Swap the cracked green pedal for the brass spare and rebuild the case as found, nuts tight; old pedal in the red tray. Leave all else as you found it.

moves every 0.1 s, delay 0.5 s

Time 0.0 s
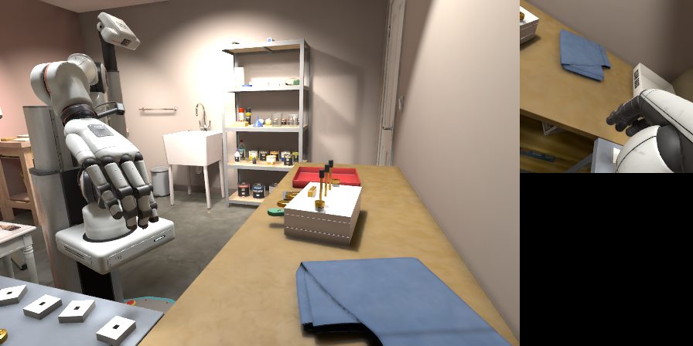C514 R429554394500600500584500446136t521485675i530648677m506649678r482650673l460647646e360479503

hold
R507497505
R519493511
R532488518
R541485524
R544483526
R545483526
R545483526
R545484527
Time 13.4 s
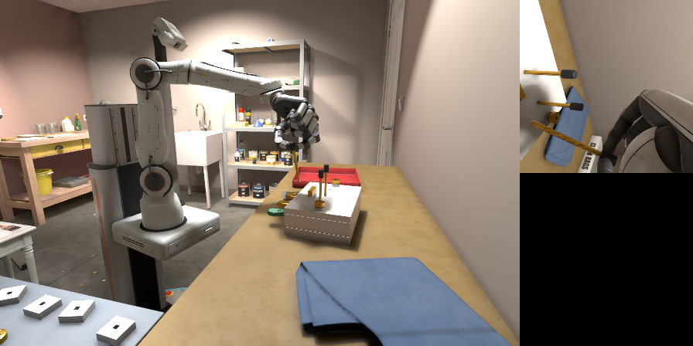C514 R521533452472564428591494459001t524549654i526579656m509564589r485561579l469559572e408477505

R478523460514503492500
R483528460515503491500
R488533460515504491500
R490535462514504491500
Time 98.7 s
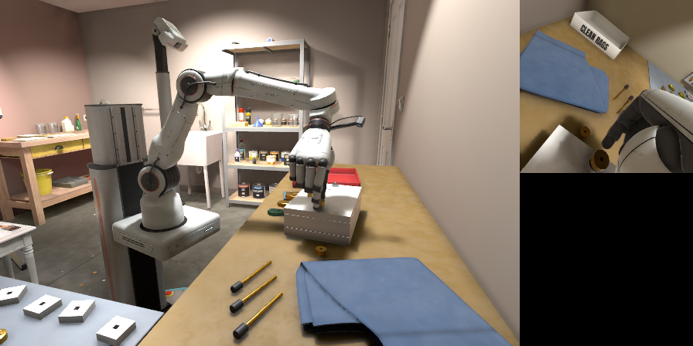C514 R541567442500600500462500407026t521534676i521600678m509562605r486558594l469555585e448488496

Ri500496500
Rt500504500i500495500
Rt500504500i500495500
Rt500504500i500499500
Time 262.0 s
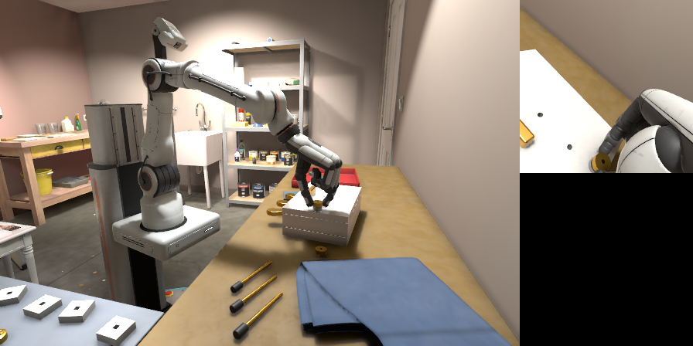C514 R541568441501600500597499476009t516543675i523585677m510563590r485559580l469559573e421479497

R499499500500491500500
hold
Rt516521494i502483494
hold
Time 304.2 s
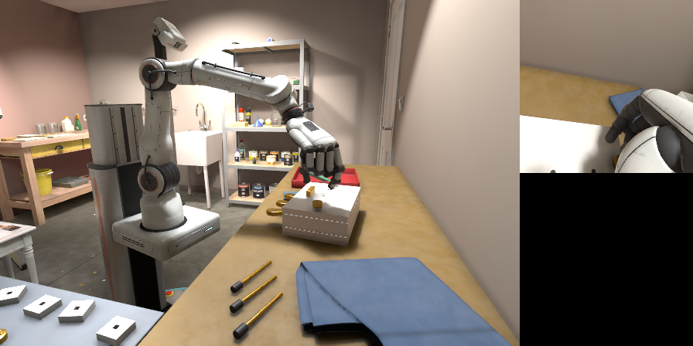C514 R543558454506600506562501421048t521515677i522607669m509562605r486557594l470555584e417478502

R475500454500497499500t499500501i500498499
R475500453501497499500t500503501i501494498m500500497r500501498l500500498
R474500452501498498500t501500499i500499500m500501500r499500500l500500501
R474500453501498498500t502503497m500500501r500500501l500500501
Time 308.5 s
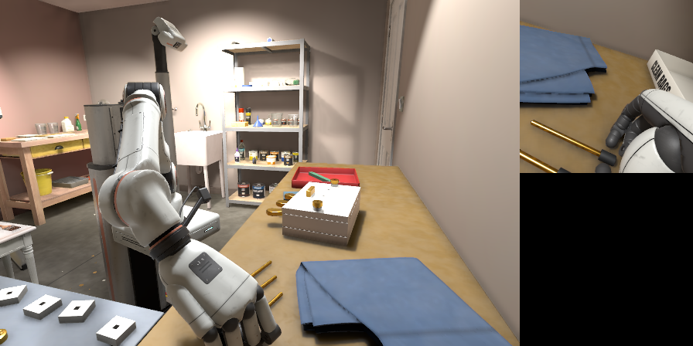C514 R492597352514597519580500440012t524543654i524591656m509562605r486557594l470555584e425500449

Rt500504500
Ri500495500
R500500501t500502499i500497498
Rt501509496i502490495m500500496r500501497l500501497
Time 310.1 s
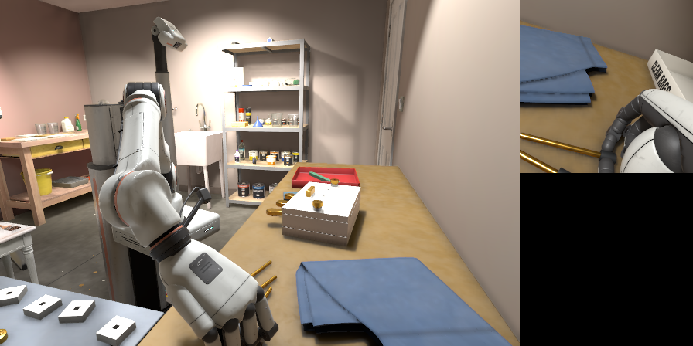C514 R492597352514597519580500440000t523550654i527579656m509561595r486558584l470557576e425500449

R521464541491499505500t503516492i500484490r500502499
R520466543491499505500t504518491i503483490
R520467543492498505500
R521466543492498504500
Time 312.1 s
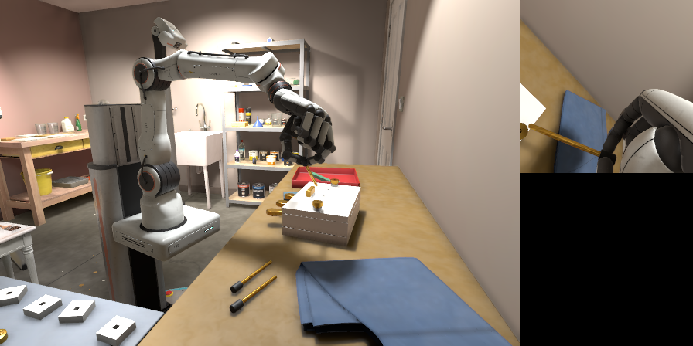C514 R528537424484589456587492451000t525550654i526579656m509564588r486561579l468559572e412477503

R511500524484497509500
R511499525483497509500
R510499524483498509500
R510501523484498509500
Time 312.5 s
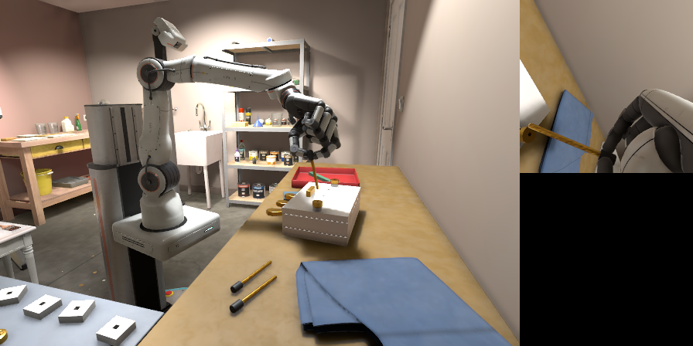C514 R534536434476572435590491457000t525550654i526579656m509564588r486561579l468559572e415478503

R510506521485498509500
R508510517487498507500
R504515510492499504500
R500517503497500502500
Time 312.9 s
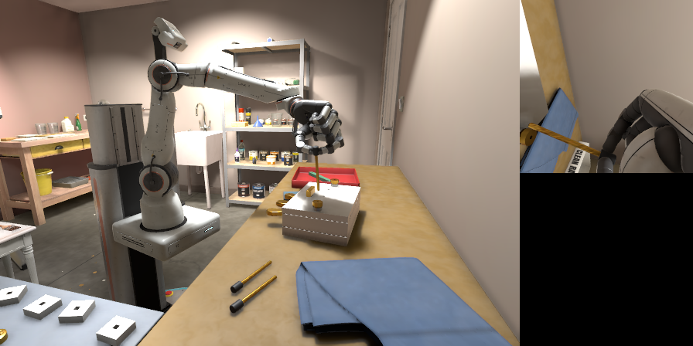C514 R539534444471550419592492463000t525550654i526579656m509564588r486561579l468559572e423479505

R498511499
R499504499
hold
hold
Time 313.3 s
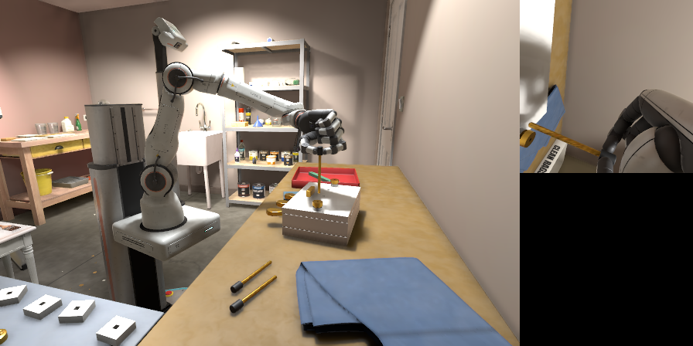C514 R543536452470529409594495467000t525550654i526579656m509564588r486561579l468559572e432481508

hold
hold
R498499498
R497499497
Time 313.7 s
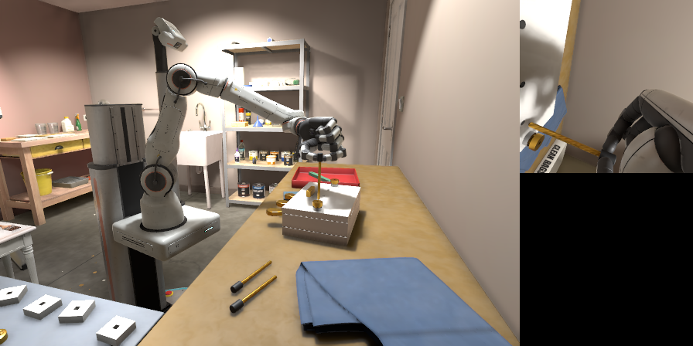C514 R543541453469527409594496467000t525550654i526579656m509564588r486561579l468559572e435482509

hold
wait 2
R499500500
R499502499
R499504498
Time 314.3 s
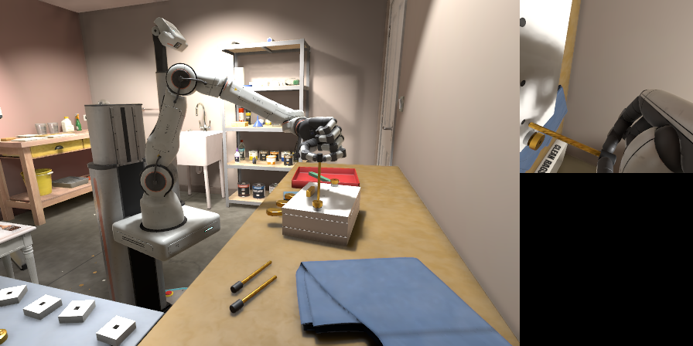C514 R543540452469528409594496466000t525550654i526579656m509564588r486561579l468559572e435482508

R499505498
R498505499
R498504500
R499504500
R499504500501500500500
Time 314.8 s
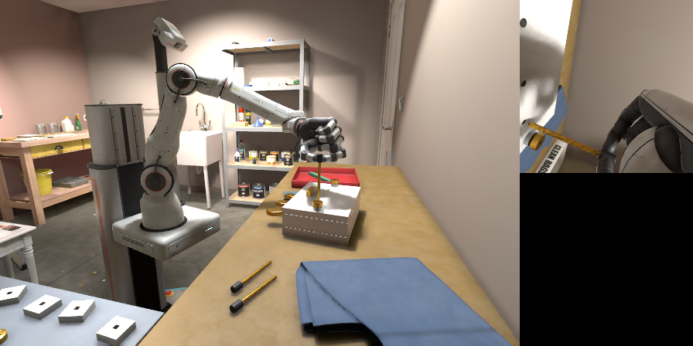C514 R543541452469528409594496466000t525550654i526579656m509564588r486561579l468559572e435482508

R498504499
R498504499
R499505499
R499505500
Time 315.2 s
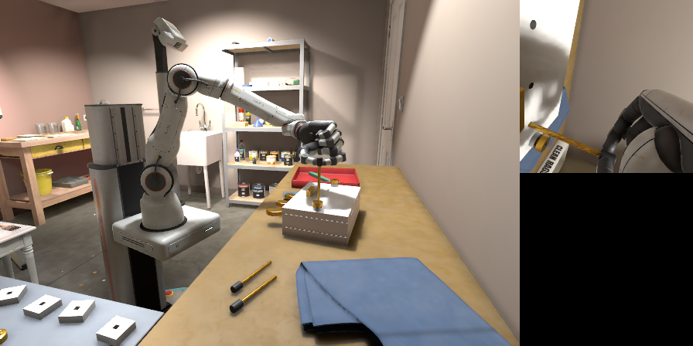C514 R543544452469528409594496466000t525550654i526579656m509564588r486561579l468559572e436482508

R498505500
R498505500
R499504499
R499504499
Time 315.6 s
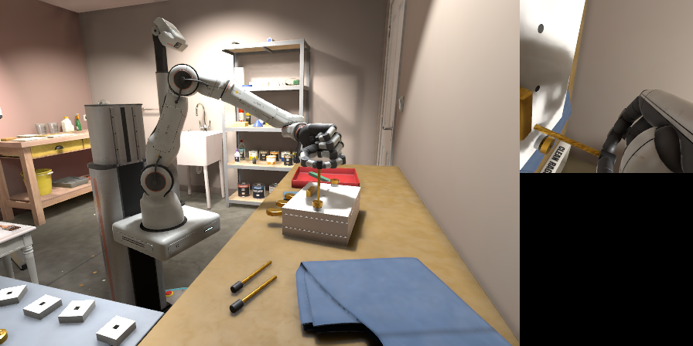C514 R543546452469528409594496466000t525550654i526579656m509564588r486561579l468559572e437482508

R498504499
R498505500
R499504500
R499504499
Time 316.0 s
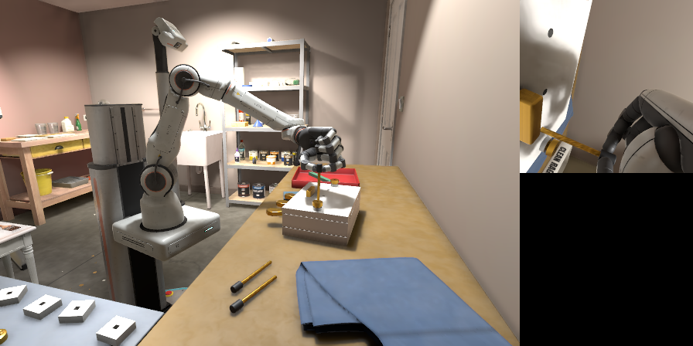C514 R543548452469528409594496466000t525550654i526579656m509564588r486561579l468559572e438483509

R499503499
hold
hold
hold
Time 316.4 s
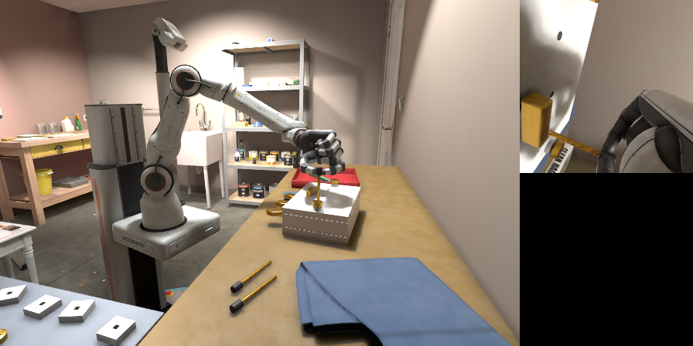C514 R543551452469528409594496466000t525550654i526579656m509564588r486561579l468559572e439483509

Rt502514494i503487493
Rt501505498i501495498
Rt500499500i499500500
R498500499t500498500i499501500
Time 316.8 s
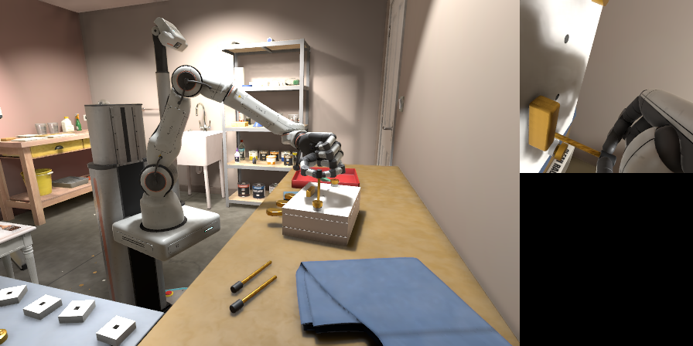C514 R543552452469528409594496466000t525550654i526579656m509564588r486561579l468559572e440483509

Rt500498500i500502500
Rt500498499i500503499
Rt500494500i499508499m500499503r500499502l500499502
Rt499490501i498511500m500499508l502496504
Rt499494501m500499508r500497509l501499506
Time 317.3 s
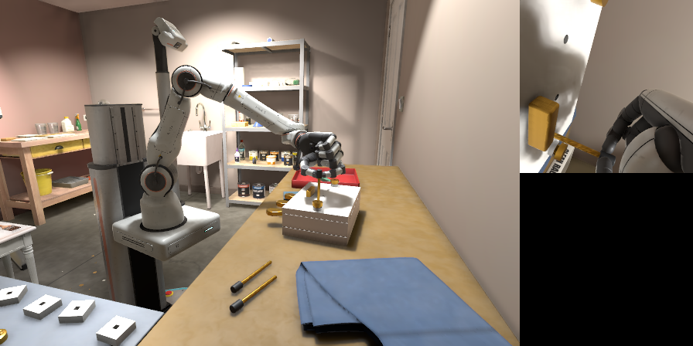C514 R543552452469528409594496466001t525550654i526579657m509564588r486561579l468559572e440483509

Rm500500509r500498506l502497506
Ri500502500m500500508l501499507
Rm500499507r500498504l501499506
R499497501m500500503r500498504
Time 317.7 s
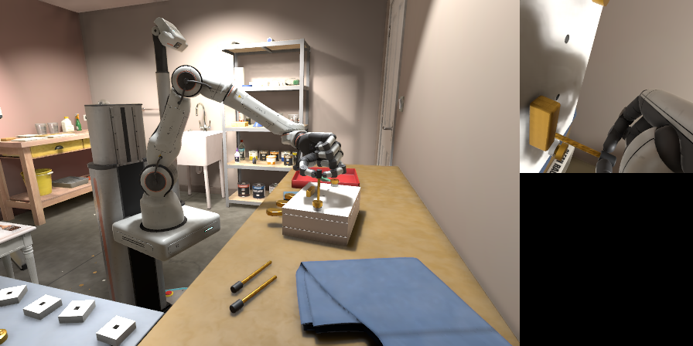C514 R543552452469528409594496466006t525546654i526584656m509564589r486560579l468559572e439483509

R500489505m500500502r500499504
R500480507501500499500m500500502r500500503l500500501
R493477495505501497500r500501502
R484480478509502495500r500501502
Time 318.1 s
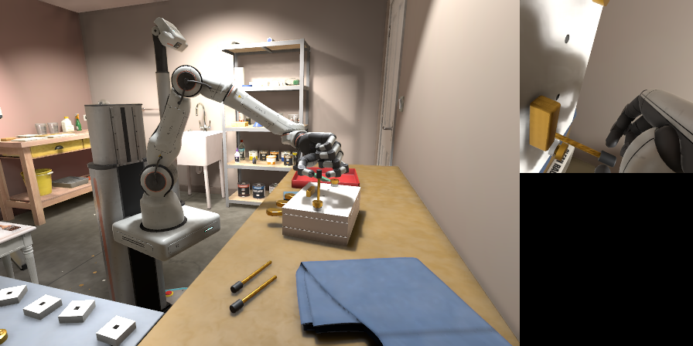C514 R543552452469528409594496466017t524540655i524593656m509563600r486558587l470555580e439483509

R477486463512502493500
R473492456514502492500
R471495454515503492500
R471496454515503492500
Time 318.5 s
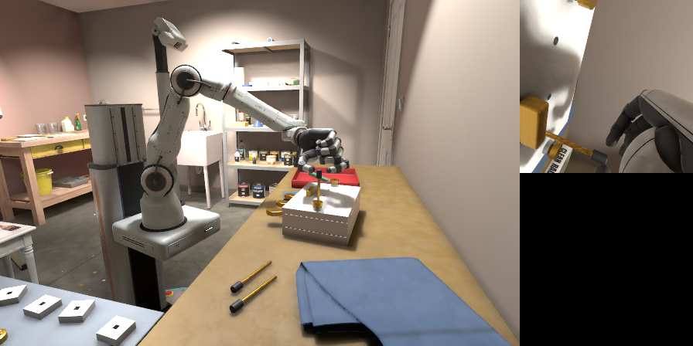C514 R543548454469529409594496467017t524540655i525593656m509562605r486556592l470555584e438483509

R472497454515502492500
R471496452515502491500
R471498453515503491500
R471501454515503491500
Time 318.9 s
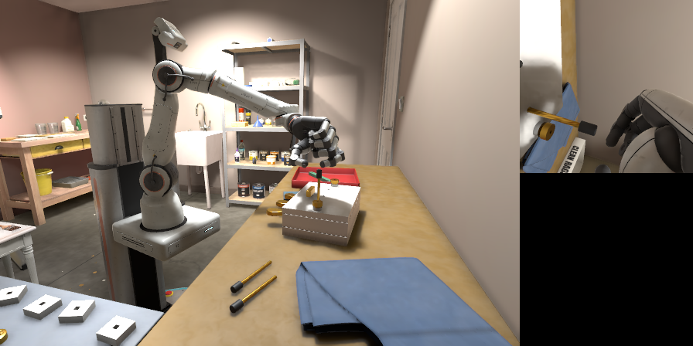C514 R535543440470546417593494463016t524540655i525593656m509562605r486557594l469555584e424479505

R473506457515503491500
R475510459515503491500
R478515463514503491500
R479519466514503491500
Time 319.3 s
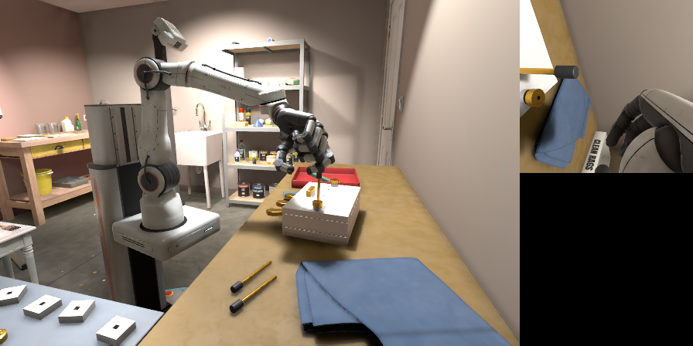C514 R523543421473567431590492457016t524540655i525593656m509562605r486557594l469555584e411477504

R481522470514502492500
R481526471515503491500
R482529472515503491500
R483529473515503491500
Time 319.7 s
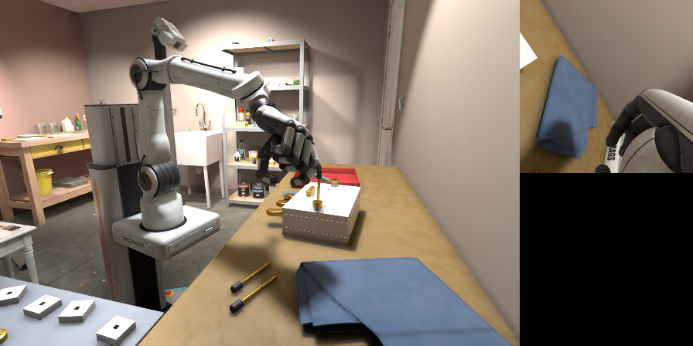C514 R512547403480584450587492451016t524540655i525593656m509562605r486557594l469555584e409477504

R483530473515503491500
R482531473515503491500
R482530473515503491500
R483529474515503491500
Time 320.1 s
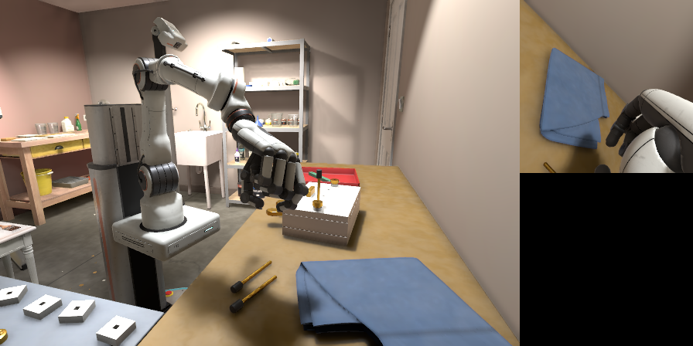C514 R504558390490595471584493446016t524540655i525593656m509562605r486557594l469555584e413478499

R484530476513503492500
R486531479512503493500
R490527486508502496500
R495520494503501498500
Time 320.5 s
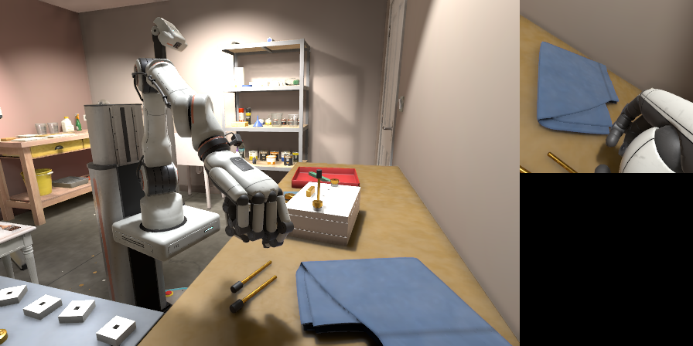C514 R497571379501600494581496441016t524540655i525593656m509562605r486557594l469555584e418480485

R499511500500501499500
hold
hold
hold
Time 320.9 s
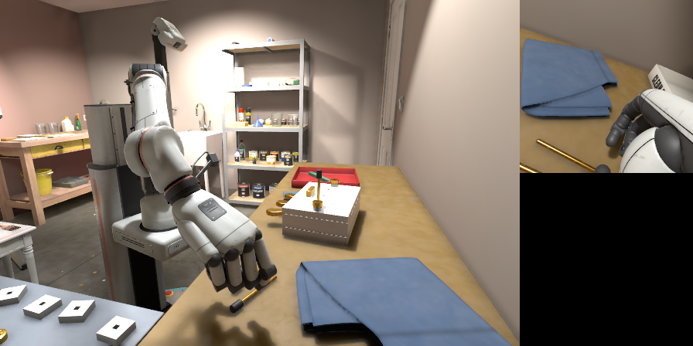C514 R491585370513598515578499438016t524540655i525593656m509562605r486557594l469555584e421487467

hold
hold
hold
R500499502
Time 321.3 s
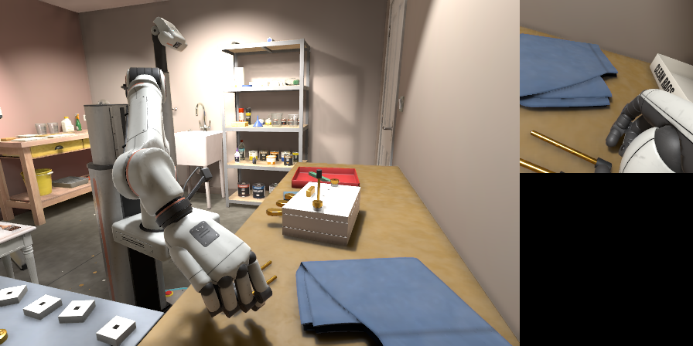C514 R490591368516597518577500437016t524540655i525593656m509562605r486557594l469555584e421489463

hold
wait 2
R499505500500499500500
R498512500
R498514500500499500500
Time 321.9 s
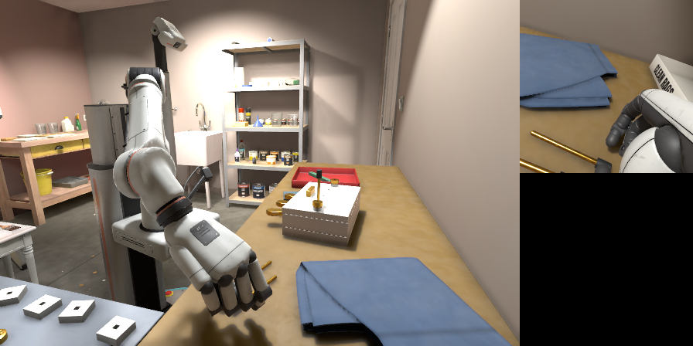C514 R490591368516597518577499436016t524540655i525593656m509562605r486557594l469555584e421489464

R498512500
R499507501
hold
hold
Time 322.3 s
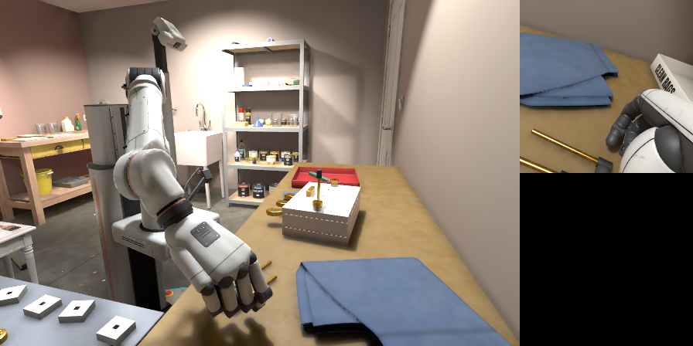C514 R490592368515597518578500437016t524540655i525593656m509562605r486557594l469555584e421489463

Rt500504500i500495500
hold
hold
Rt500502500i500495500
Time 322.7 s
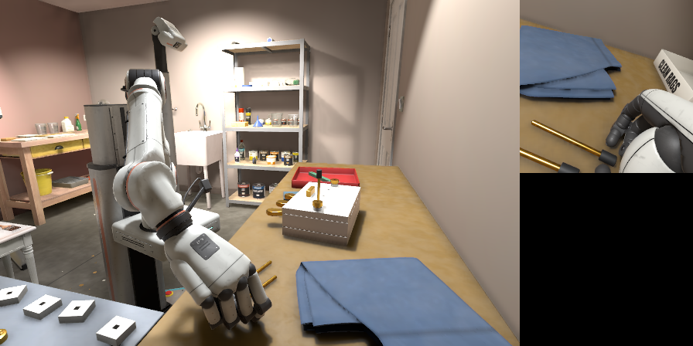C514 R489597368515597518578500438016t524540654i525593656m509562605r486557594l469555584e422490461

hold
Rt500502500i501496500
Rt500503500i501495500
hold
Rt500503500i500495500
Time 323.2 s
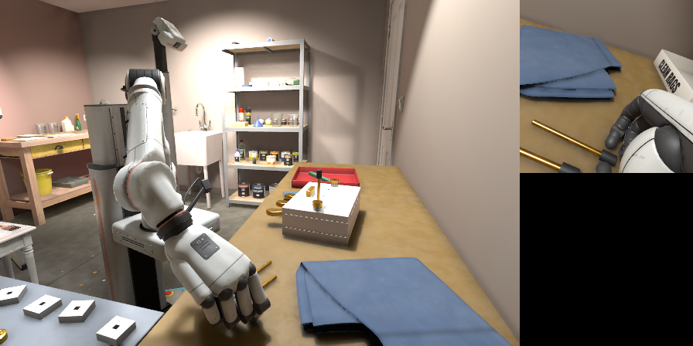C514 R489597368515597518578500438010t524544654i525589656m509562605r486557594l469555584e422490461

Rt500503500i500495500
Rt500502499i500497498m500500499
Rt501510496i502491495m500500496r500501497l501501497
Rt502517492i503485490m500499495r500500496l501501496
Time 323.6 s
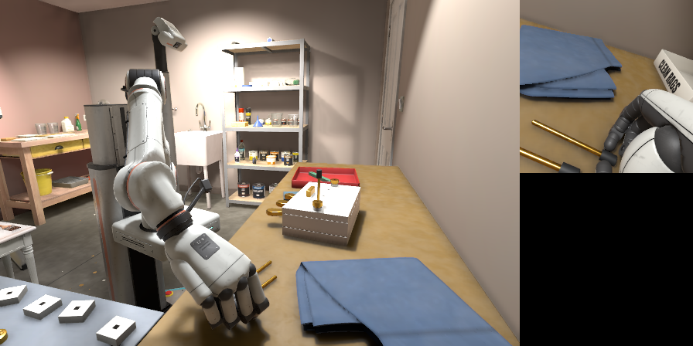C514 R489597368515597518578500438006t525546654i526584656m509562605r486557594l469555584e422490461

Rt502518491i503484490m500500495r500500496
Rt502519492i503482491m500500495r500500496l501501496
Rt502515494i503486494m500500496r499500496
Rt501510496i501490496m500500496r499500496l501501497
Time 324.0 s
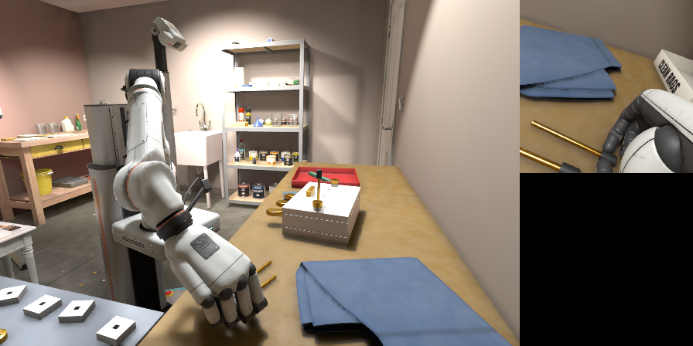C514 R489597368515597518578500438002t525548654i526580656m509562605r486557594l470555584e422490461

Rt502507497i496493496m500500496r500501496l500501497
Rm500500496r500501496l500501497
R500491502t503508497m500500496r500501496l500501497
R501477504m500501496r499501497l500501497
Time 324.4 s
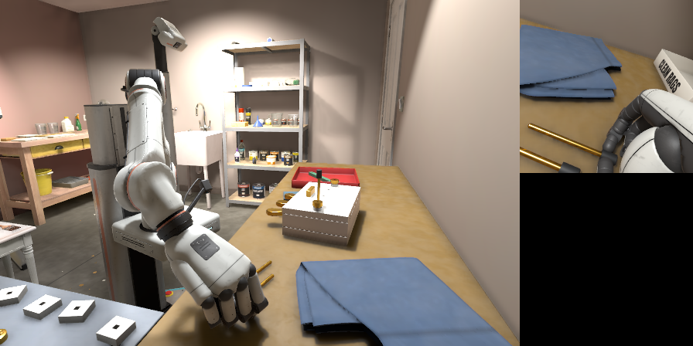C514 R489597368515597518578500438000t524550653i530579656m509562598r486557588l470557579e422490461

R504466515497499501500t502510496r499501497
R509463532494499503500i502491495m500502498r500502498
R513465544493499505500t502513495i502489494r500502499l500500499
R514467547492498505500t503514494i503487493r500502499
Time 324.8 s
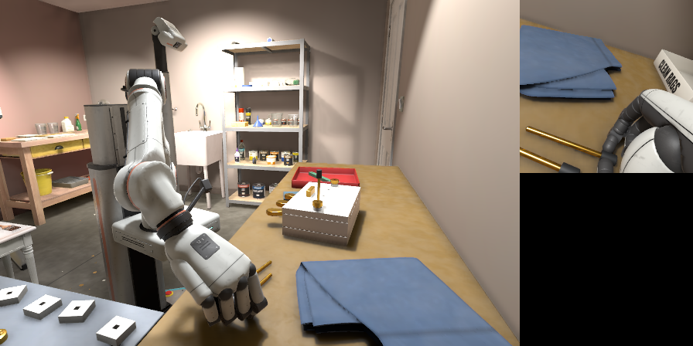C514 R489597368515597518578500438000t524549654i526579656m509562593r486558583l470558575e422490461

R514468547492498505500t503516492i503485491r499502499
R514467548492498505500t503518491i503483490
R513468547493498504500t503518491i502482489
R513468547493498504500t503519491i502481489
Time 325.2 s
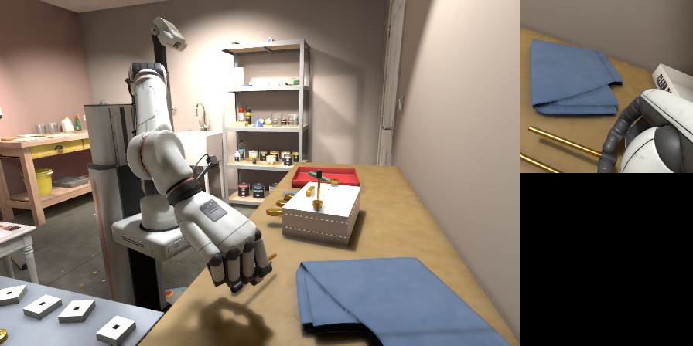C514 R492583377512598512579498438001t524549654i526579656m509564589r486559580l469559573e420485472

R513469547493498505500
R514468547492498505500
R514468547492498505500
R514469547493498505500
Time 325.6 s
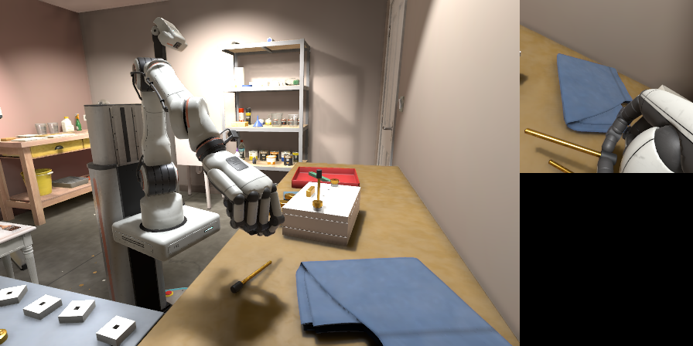C514 R498569397505600499580495440000t524550654i527579656m509564589r485561579l469559572e414478494

R516470547492498506500
R519471548491498506500
R522475545488498507500
R525480541486497509500t505520491
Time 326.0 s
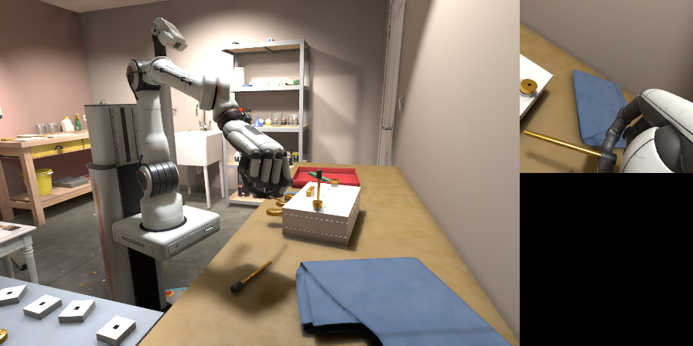C514 R504555416499599486582493443000t524550654i528579656m509564589r485561579l469559572e403478510

R528486535485497510500
R528493528484497509500
R529497524484497509500
R528499521484497510500
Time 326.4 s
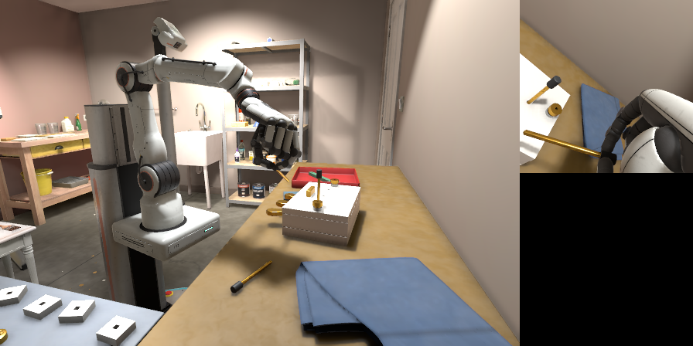C514 R510543436492596472584491446000t524550654i528579656m509564589r485561579l469559572e393479513

R528499521484497510500
R527500521483497509500
R526500520483497509500
R526500519484497509500
